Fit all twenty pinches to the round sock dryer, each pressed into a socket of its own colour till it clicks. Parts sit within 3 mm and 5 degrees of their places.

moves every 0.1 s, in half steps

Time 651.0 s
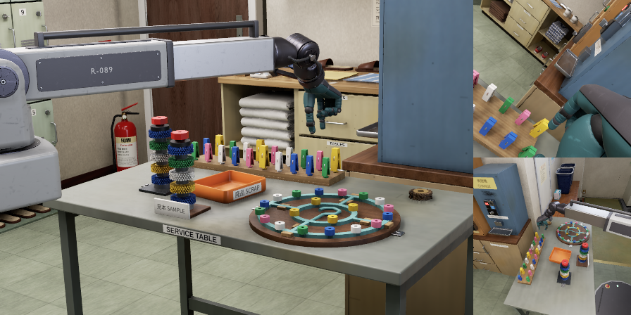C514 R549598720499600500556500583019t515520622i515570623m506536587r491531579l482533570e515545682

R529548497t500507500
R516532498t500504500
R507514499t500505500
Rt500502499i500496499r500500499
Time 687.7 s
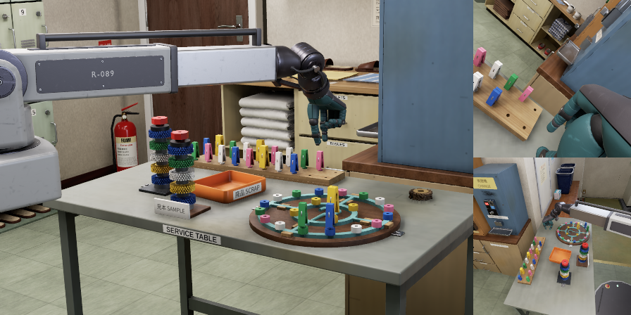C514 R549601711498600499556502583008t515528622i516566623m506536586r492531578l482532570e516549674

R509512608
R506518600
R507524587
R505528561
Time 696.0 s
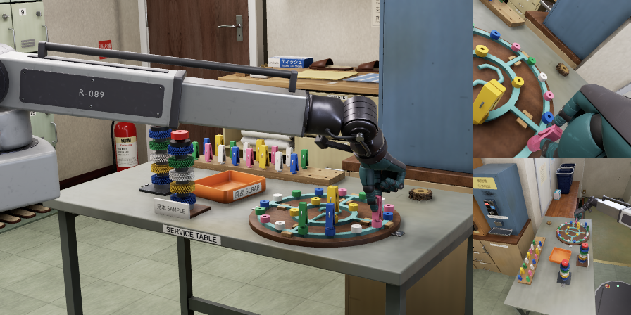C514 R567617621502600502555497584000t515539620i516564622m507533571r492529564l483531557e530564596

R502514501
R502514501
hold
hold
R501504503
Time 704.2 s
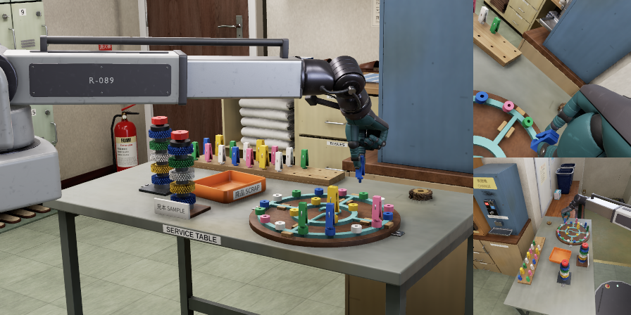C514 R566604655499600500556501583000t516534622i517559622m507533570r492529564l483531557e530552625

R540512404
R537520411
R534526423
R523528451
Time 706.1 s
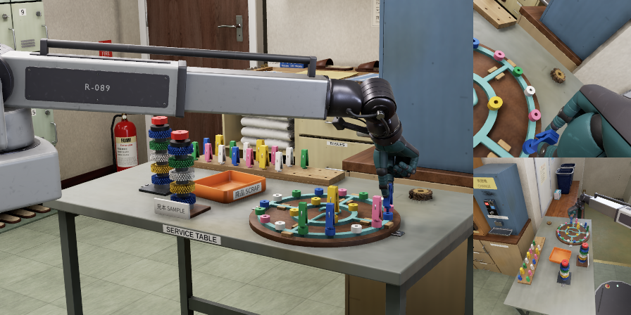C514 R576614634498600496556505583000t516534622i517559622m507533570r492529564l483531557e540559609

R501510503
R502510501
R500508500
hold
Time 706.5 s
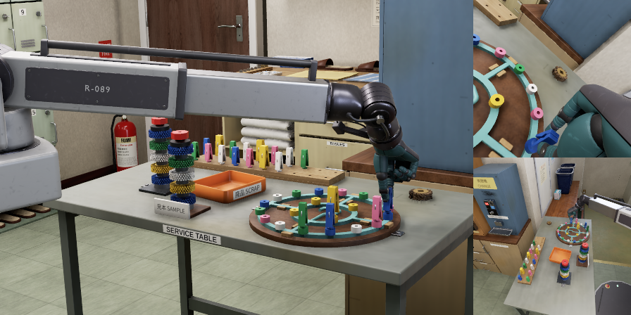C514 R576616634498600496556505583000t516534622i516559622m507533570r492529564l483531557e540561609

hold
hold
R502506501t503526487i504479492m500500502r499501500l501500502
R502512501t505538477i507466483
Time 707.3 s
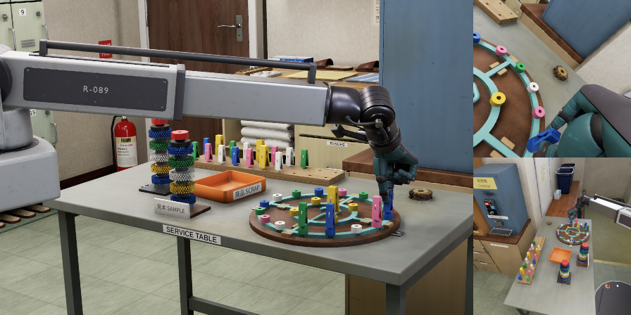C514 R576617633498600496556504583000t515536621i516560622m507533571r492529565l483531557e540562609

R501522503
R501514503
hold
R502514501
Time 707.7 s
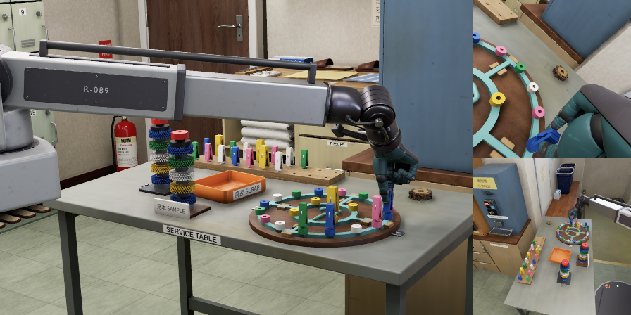C514 R576617634498600496556504583000t515535622i516559622m507533571r492529564l483531557e540562609

hold
hold
R501504503
R501494503
R501494503
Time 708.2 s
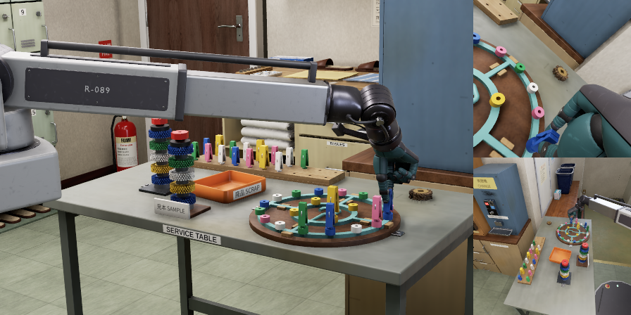C514 R576616634498600496556505583000t515535622i516559622m507533571r492529564l483531557e540561609

hold
hold
hold
R502502501t504532484i506469486m500500499
R502504501t501512496i502489497m500500499r500500499l501500500
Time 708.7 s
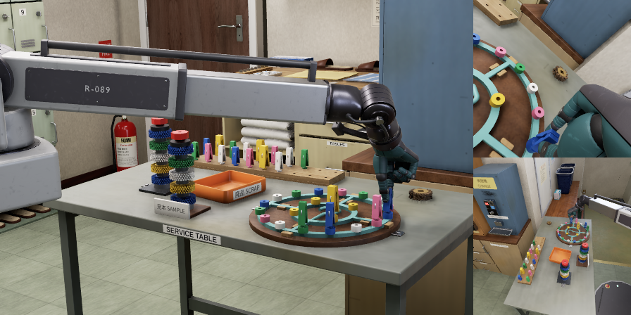C514 R576616634498600496556505583000t515535622i516559622m507533571r492529564l483531557e540561609

Rt500499500i500501500m500500501r500500499l499500500
Rm500500501r499500500l500500501
R501490503t500500499i500501500r499500500l500500501
R499476502t500500499r500500501l501500500
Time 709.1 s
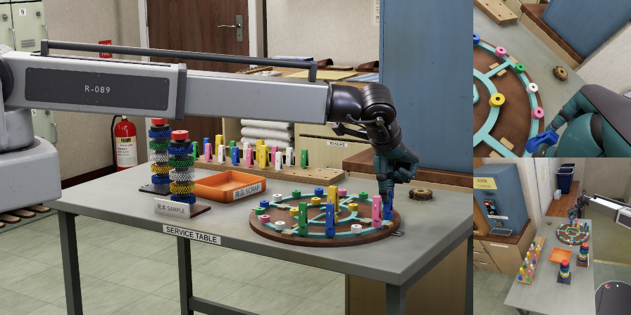C514 R576616634498600496556505583000t515532622i516561622m507533571r492529565l482531557e540561609

R494456508t500498499i499502500r501500500
R489442521t500494500i499506501m500501503r500500503l500500502
R473452549t500495500m500501510r499501507l500499506
R457470577m500502507r499501506l500500506
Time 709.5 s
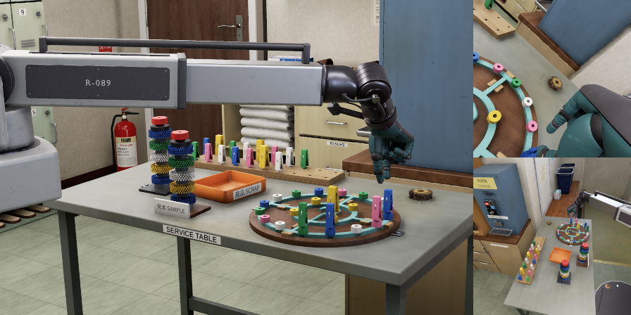C514 R573605639498600496556505583006t515528622i515565623m507533574r492529568l482531559e537552614

R450488590501500498500m499500508l500501510
R453494593503500499500t500501500m499502508r500501503
R454498594m499502507r500501503l500501505
R458500595m500501503r500501503l500502504
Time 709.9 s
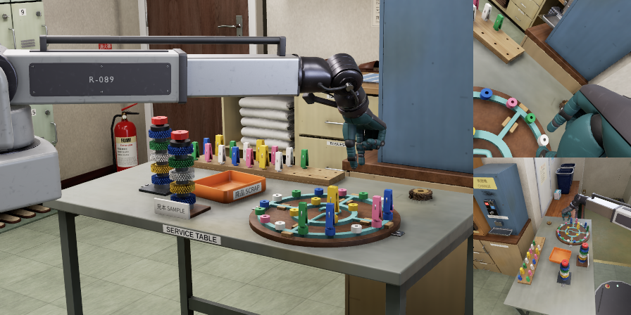C514 R562603659499600496556504583008t515528622i515567623m506535585r492530574l482531567e526550630

R459502598503500499500m500501502r500501503l500501502
R461500599l500501502
R464500598r500500502l500500502
R468500597
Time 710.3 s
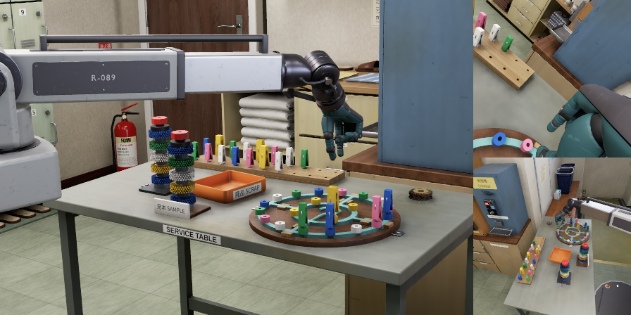C514 R554603680499600497556503583008t515529622i515567623m506536586r492531577l482532569e518550648

R470500598503500499500
R471500601
R473502601
R477502601504500502500
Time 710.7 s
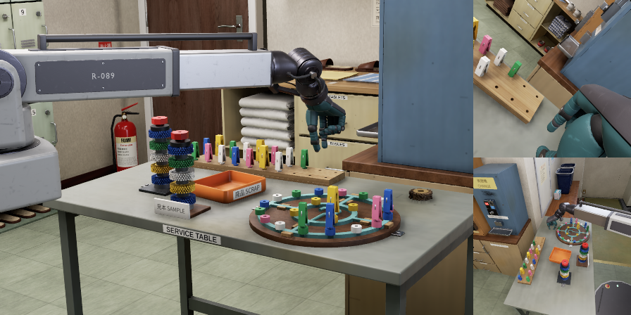C514 R547604702500600498556502583008t515529622i515567623m506536587r492531578l481532570e513551667

R482504601
R484504602503500499500
R485506602
R486508600503498499500
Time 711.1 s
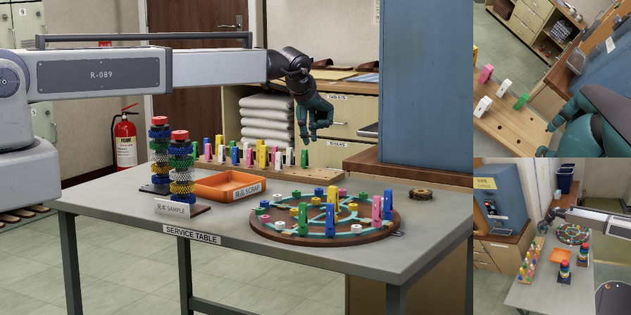C514 R543605725500600499556501583008t515529622i515567623m506536587r492531578l481532570e511552686

R489512593
R494514582
R498516558
R500516532
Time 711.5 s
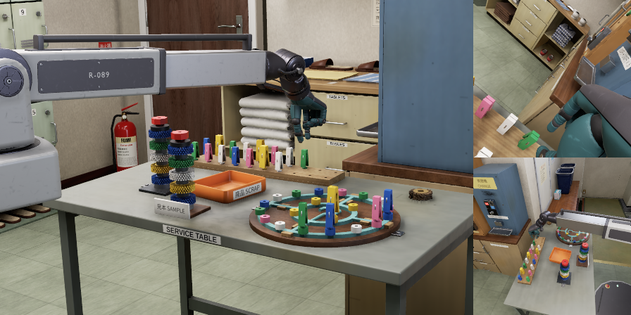C514 R541608742500600499555501583008t515529622i515567623m506536587r492531578l481532570e510555701

R499510513
hold
hold
hold
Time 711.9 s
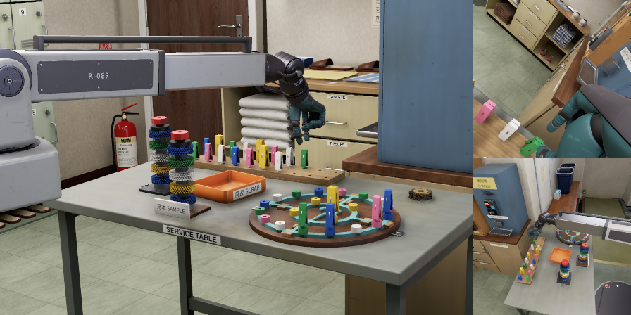C514 R541609744500600500555500583008t515529622i515567623m506536587r492531578l481532570e510556703

hold
R503500497
hold
R502500496
hold
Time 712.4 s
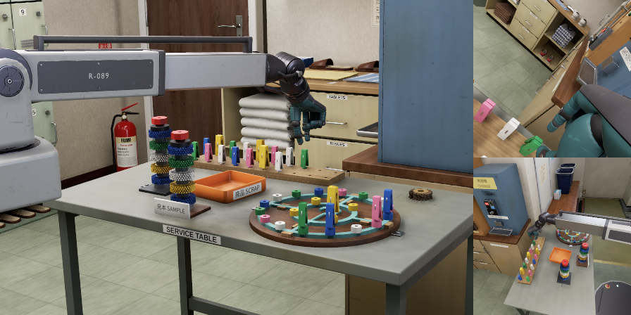C514 R541609744500600500555500583008t515529622i515567623m506536587r492531578l481532570e510556702

hold
hold
R501510503500502500500
R502522505i500498500
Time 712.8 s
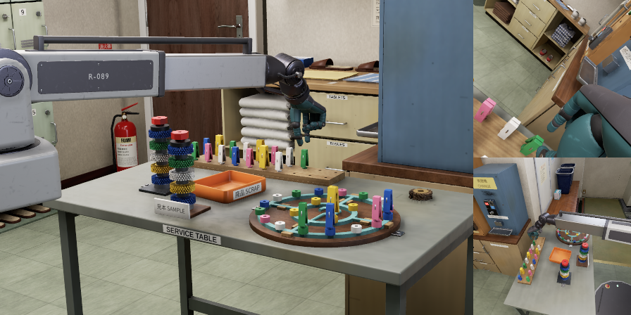C514 R541611744500600500556500583008t515529622i515567623m506536587r492531578l481532570e510557703

R502536505t500504500i501495499
R502544501
R503538499
R501526498t499503500i499502500
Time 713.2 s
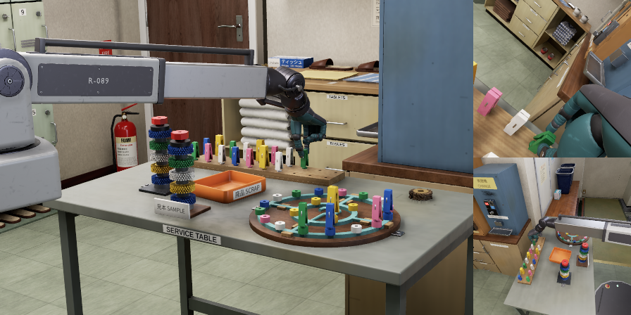C514 R542619744500600500556500583002t515532622i516562622m506536587r492531578l481532570e511564703

R500516500t499503501i499503501
R500508500i499503501
Rt500504500
Rt500506500i500498500
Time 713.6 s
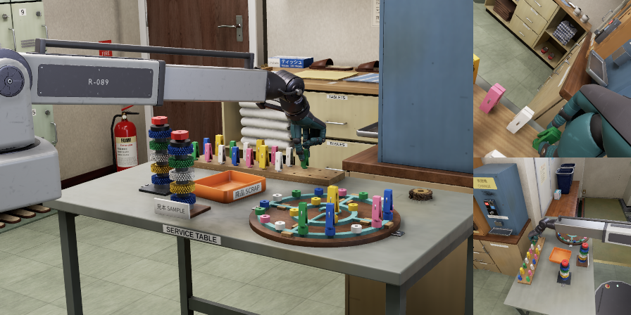C514 R541620744500600500556500583000t515535622i515565623m506536587r492531578l481532570e510566703

Ri501496499
Rt500501499i500498500
Rt502512494i502487497m500499498r500499498l501500499
Rt504524487i504475492m500498496r500499496l502499496
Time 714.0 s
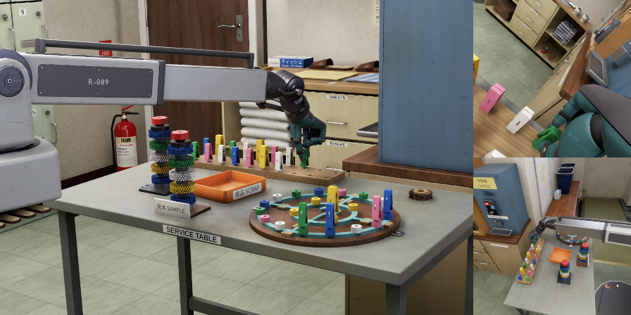C514 R541620744500600500556500583000t515537622i516564622m506536586r492531578l482532570e510566703

Rt505531483i506467487m500498496
Rm500498496r500499496l502499496
Rt504529484m500498496r500499496l502499496
R503498499t504527486i505471489m501498496r500499496
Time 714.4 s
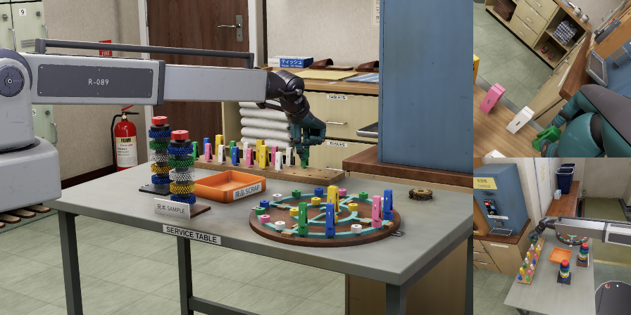C514 R541620744500600500556500583000t515538621i516563622m506534582r492530573l484530564e510566703

R503490499t503523489i504476492m501499496r500499496l501499496
R501478498t503520491i503479494m501499496r500499496l501500497
R498458490500498500500t502518492i502481494m500499496r500499496l500500497
R494442478500496500500t502516493i502482495m500499496r500499496l500500498
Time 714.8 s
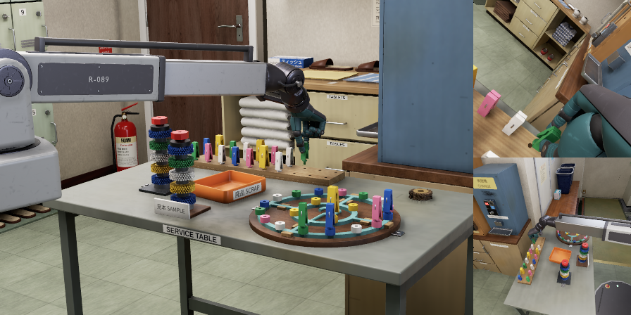C514 R541614743500600500555500584000t515538622i516563622m507533578r492529569l484530560e510561703

R484444450500494500500t502515494i502484496m500499496r500499496l500500498
R475456425500490500500t502514494i502485496m500499496r500500496
R469470409499488502500i502485496m500499496l500501499
R469480403497486501500t502514494i502487497m500500496r500500497l500501499
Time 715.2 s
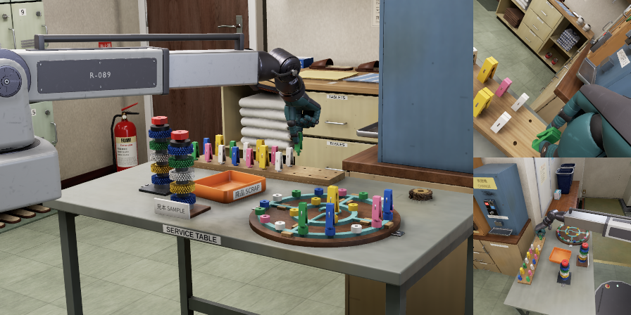C514 R535605727500600500549500587000t515536622i516562622m507532573r492528566l483530558e506553688

R469488403497486501500i502488497
R467492402499486502500i502489497m500500497r499500497
R467496402499488502500t502514495m500500498
R467498402497488501500
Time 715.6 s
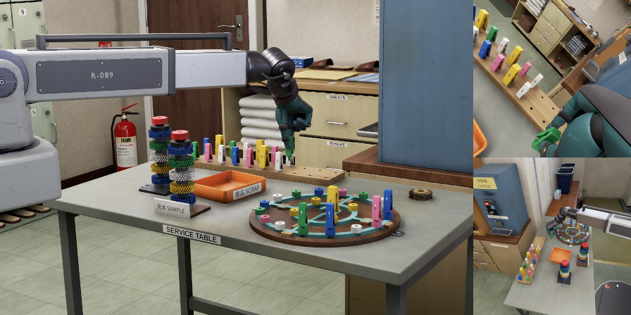C514 R528603705500600499540500592000t515536622i516562622m507532570r492528564l483531557e500551668

R467500402497486501500r500501498l501500500
R470502401497486501500
R470504401497488503500
R467506402497488503500
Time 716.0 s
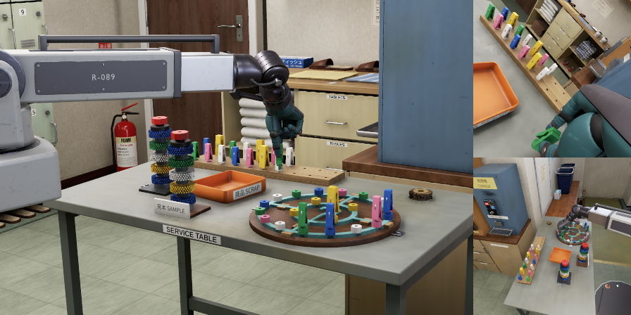C514 R521603684500600498531502595000t515536622i516562622m507532570r492529564l483531556e494550649

R468506400497486501500
R468508400499486502500
R469510403499488502500
R469514403497488501500
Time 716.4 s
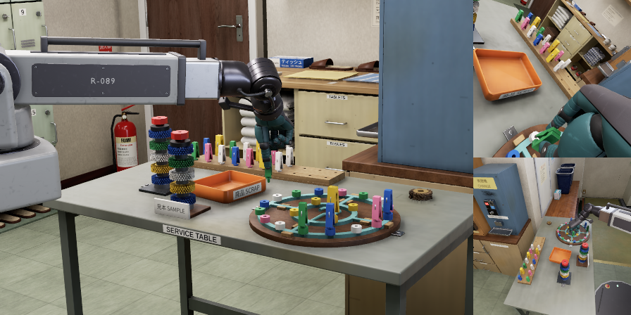C514 R513604663500600498522502598000t515536622i516562622m507532570r492529564l483531556e488551631

R472520412497490501500t503514494i501490497
R477528425497492503500
R485532453
R496530479
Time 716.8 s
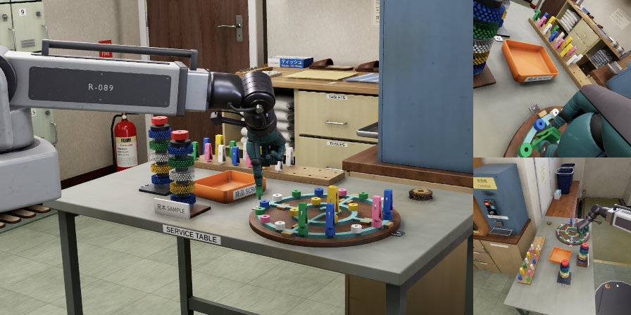C514 R509610649500600497517503598000t515536622i516562622m507532570r492529564l483531556e484555618

R500518494
hold
R502502501
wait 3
R501500503
hold
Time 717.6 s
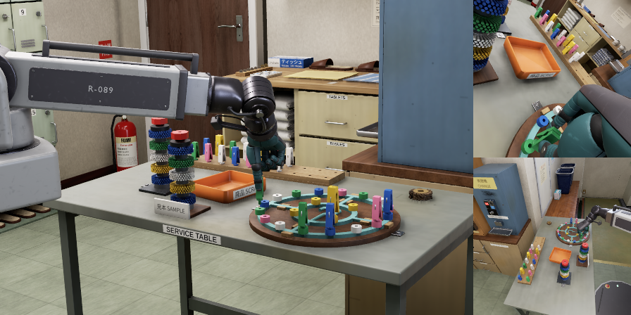C514 R509612649499600497517503598000t515536622i516562622m507532570r492529564l483531556e484557618

R501500503
hold
hold
R501508498508500497500
R500514496513500495500
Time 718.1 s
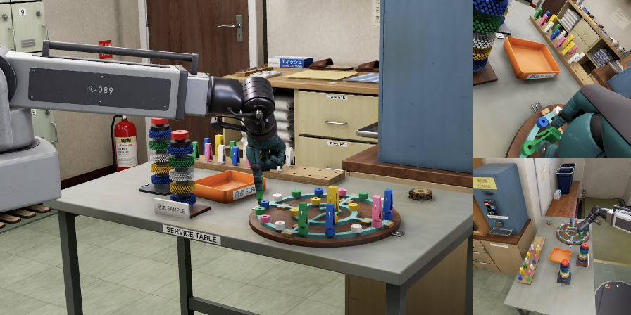C514 R509612649500600499517501598000t515536622i516562622m507532570r492529564l483531556e483558617

R502516496510500496500
R501514498
R502512501
R502512501
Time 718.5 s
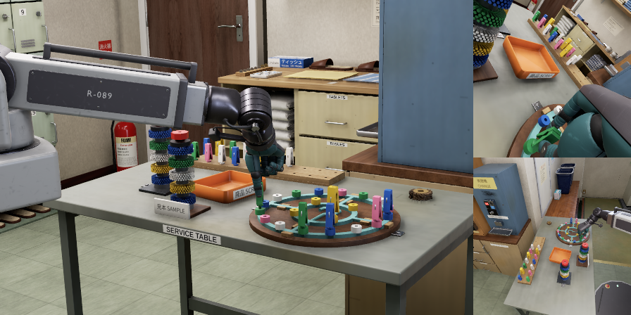C514 R509615648502600504517496598000t515536622i516562622m507532570r492529564l483531556e482561615

hold
hold
hold
R502508501t503524489i503479493m500500502r499501500l501500502
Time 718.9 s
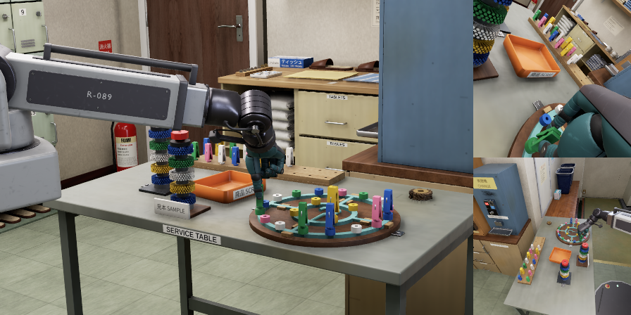C514 R509616648502600504517496598000t516536622i516562622m507532570r492529564l483531556e482562615

R502516501t506536480i507466485
R502522501t506539476i508461481m500500501
R502530501t506539476i508460480m500500499r500500498
R502532501
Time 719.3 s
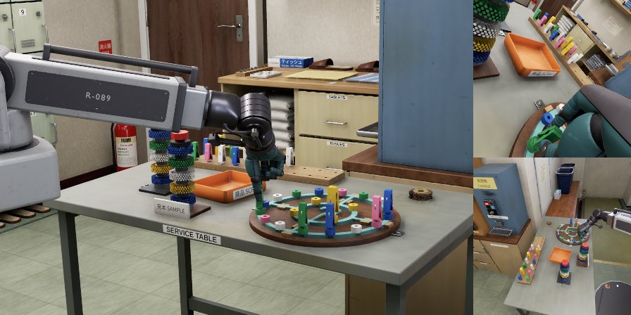C514 R508617648503600504517495598000t515538621i516562622m507532571r492529565l483531557e483563614

R503530503l501500500
R503524503
R504516502
R504516502
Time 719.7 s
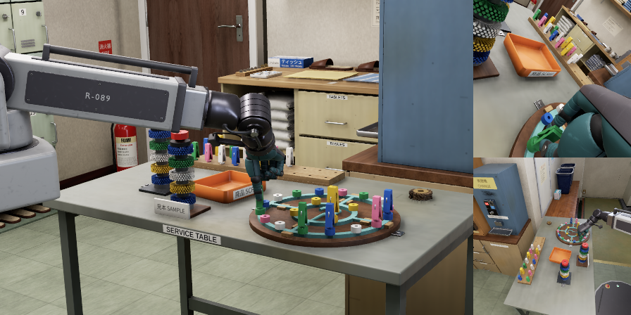C514 R509617648503600504517495598000t516538621i516562622m507532571r492529564l483531557e483563615

R502516501
hold
hold
R502506501
R502498501
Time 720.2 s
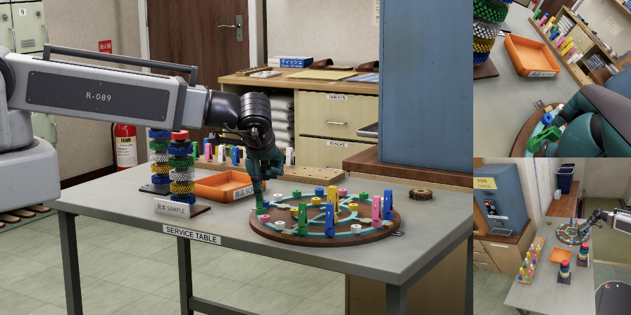C514 R509617648503600504517496598000t516538621i516562622m507532571r492529564l483531557e483563615

R502498501
R502498501
hold
hold
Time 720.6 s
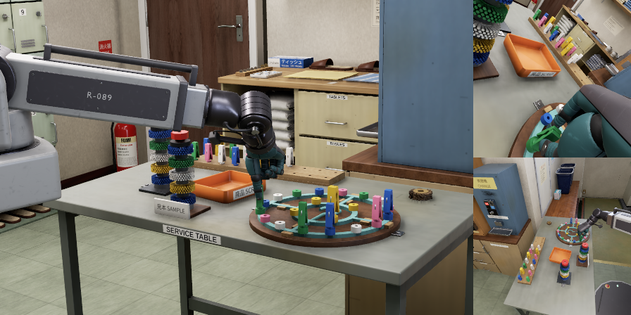C514 R509617648502600504517496598000t516538621i516562622m507532571r492529564l483531557e482562615

R501504503t504530483i506468487
R502506501t501511496i502489497r500500499l500500501
R502504501t500499500i500501500r500501500l499500500
R502502501r499500500l501500500
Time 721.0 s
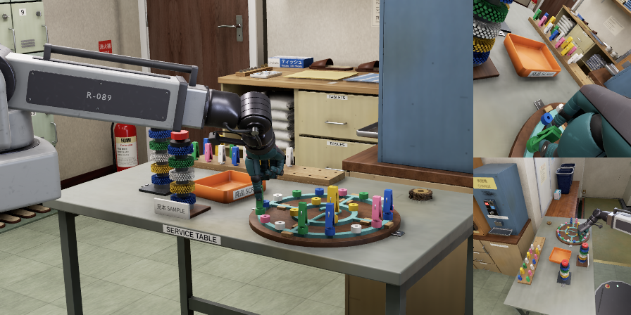C514 R509617648503600504517496598000t516536622i516564622m507532571r492529564l482531557e482563615

R502492501t500499500i500501500r499500500l501500500
R503476503r500499500l501500500
R504454517500502500500t500498499i499502500
R506444537500506500500t500493500i499504501m500500503r500500503l500500504
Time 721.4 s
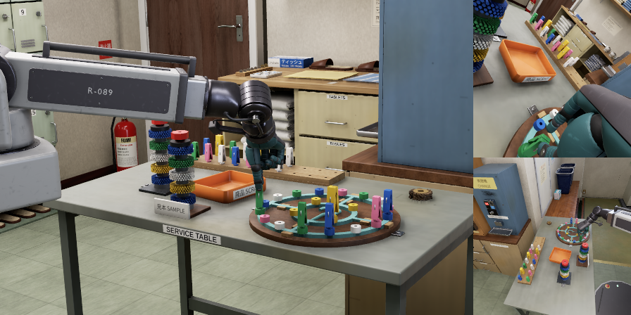C514 R509610651503600504519496598001t515533622i516565622m507532571r492529565l483531556e482558616

R512462570499510502500t500493499m500502506r499501506l500501509
R517486598499514502500t500495500i500501500m500501507l500500507
R521500611499516502500i500499500m499503511l500500506
R522502613500516500500i500498500m499502506r500501503l500501506
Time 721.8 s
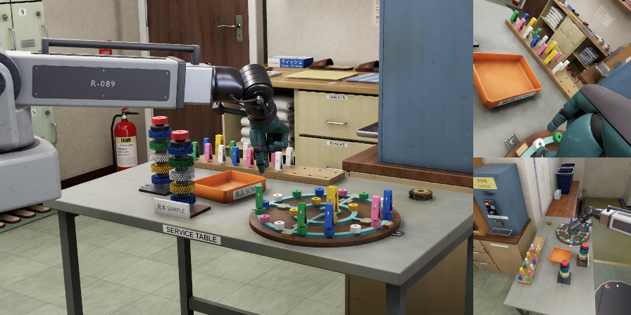C514 R513607671501600502529498596008t515528621i515567623m507534580r491530572l482530564e484554632

R522500613500516500500i500499500m499503505r500501503
R520500612500516500500m500501503r500501503l500502505
R520502612500516500500m500501503r500501503
R521502611500516500500m500500504
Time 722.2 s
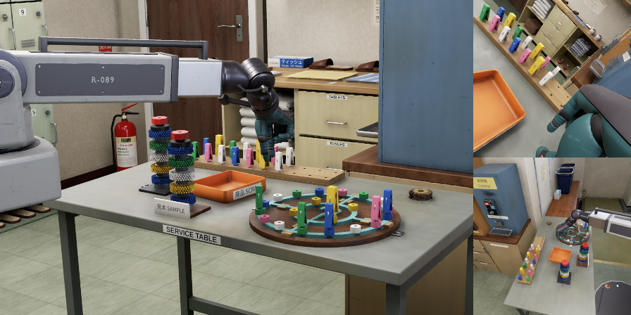C514 R517606696501600500540499592009t515528621i515567623m506536584r492531576l482532569e487554653

R521500611502516501500r500500502l500501502
R520500612502516501500
R520502612500516500500
R519502610500516500500
